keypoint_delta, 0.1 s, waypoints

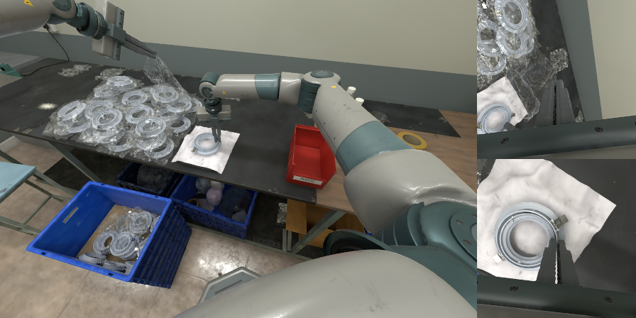R -95 543 575, -1 100 5, 100 1 10, 4. L -306 221 670, 38 61 69, 29 -79 54, 2. Camera 1504, 0 77 64, 100 0 0

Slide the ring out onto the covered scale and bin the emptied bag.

R500506500505500500496500500 L501500499498503498500496503
